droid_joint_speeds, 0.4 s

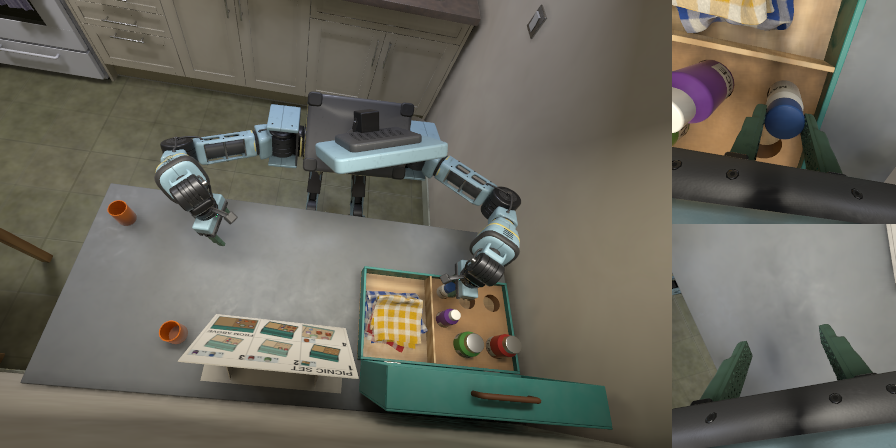R joints 138 71 -66 101 -67 113 -41, 460 -388 184, 3 24 -97, 99 -16 -1, 72. L joints 141 51 -86 85 -82 105 -60, 578 344 111, -1 0 -100, -99 10 1, 37. Torso joints 224. Base. Camera 858 -172 1111, -43 11 -90, -2 99 13

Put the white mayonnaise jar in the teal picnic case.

[0.00, 0.00, 0.00, 0.00, 0.00, 0.00, 0.00, 0.34, -0.05, 0.02, -0.01, 0.03, -0.03, -0.05, 0.01, 0.70, 0.000, 0.000, 0.000, 0.000]
